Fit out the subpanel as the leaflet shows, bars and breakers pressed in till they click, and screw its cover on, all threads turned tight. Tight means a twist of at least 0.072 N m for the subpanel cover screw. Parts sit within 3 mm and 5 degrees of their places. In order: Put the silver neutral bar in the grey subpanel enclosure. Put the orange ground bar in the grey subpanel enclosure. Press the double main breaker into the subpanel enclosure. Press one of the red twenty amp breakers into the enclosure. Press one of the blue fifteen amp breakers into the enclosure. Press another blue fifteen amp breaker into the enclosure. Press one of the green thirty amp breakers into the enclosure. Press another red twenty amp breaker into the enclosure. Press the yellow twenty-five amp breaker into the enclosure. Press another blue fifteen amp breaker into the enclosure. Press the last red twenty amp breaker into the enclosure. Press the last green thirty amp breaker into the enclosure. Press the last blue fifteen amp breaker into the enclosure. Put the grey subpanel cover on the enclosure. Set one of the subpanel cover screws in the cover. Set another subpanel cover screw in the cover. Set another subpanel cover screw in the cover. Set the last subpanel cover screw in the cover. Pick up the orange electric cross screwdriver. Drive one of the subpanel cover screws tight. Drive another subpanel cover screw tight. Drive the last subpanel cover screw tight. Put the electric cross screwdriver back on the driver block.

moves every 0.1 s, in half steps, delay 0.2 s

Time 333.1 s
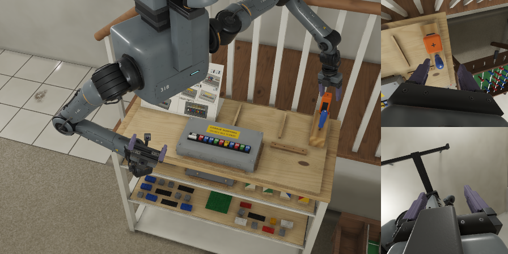C546 R458763480524408470593530481094e372796541 L649844623513599490581484444068e586730654

L506516543497466525500
L503520527499478516500
L501514513500490507500
hold
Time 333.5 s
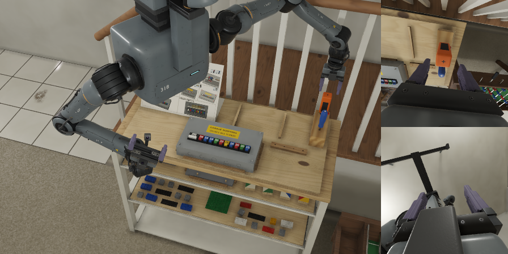C546 R458763480524408470593530481094e372796541 L651847632498599489594498466068e590734649

hold
hold
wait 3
L500526497
L497554493500502500500
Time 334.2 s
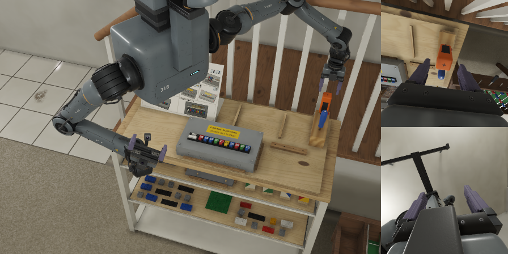C546 R458763480524408470593530481094e372796541 L651848633496599489595500469068e591735647

L495574489500504500500
L496578492500504500500
L497566493
L498548496
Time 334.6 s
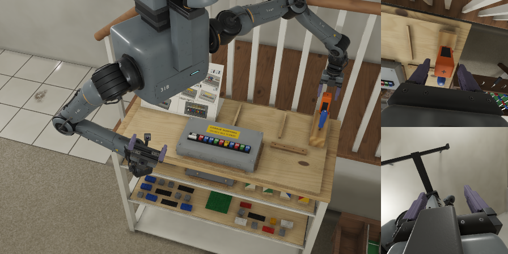C546 R458763480524408470593530481094e372796541 L650860632496599489594500467068e595743641

L500526497
hold
hold
hold
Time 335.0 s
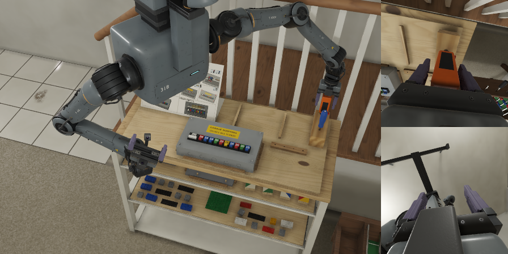C546 R458763480524408470593530481094e372796541 L650869631495599489594500466068e596747637

hold
L500500500500500500460
L500500500500500500460
L500500500500500500460
L500500500500500500460
L500500500500500500460
